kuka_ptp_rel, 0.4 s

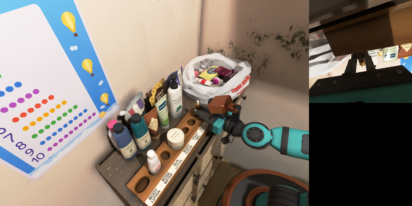R joints -9 -35 141 57 -18 -54, 511 15 72, 99 -10 -10, 10 100 1, 23. Camera 306 447 601, 52 -48 -71, -76 -64 -13

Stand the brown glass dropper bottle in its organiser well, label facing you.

PTP_REL {A1 0.04, A2 0.52, A3 1.56, A4 -5.10, A5 -1.21, A6 5.36}
GRIP(0.0)
